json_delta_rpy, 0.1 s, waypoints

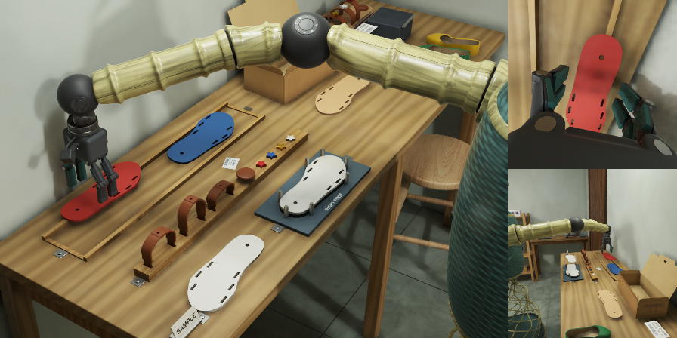R 968 96 56, 0 0 -100, 98 -18 0, 84. Base. Camera 41 1175 1080, 36 -73 -58, -90 -44 0

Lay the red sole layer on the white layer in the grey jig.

{"arm": {"position": {"x": 0.5, "y": -0.5, "z": -1.5}, "rotation": {"roll": 0.0, "pitch": -0.1, "yaw": 0.0}}, "base": {"forward": 0.4, "left": 0.0, "turn_left": 0.0}}
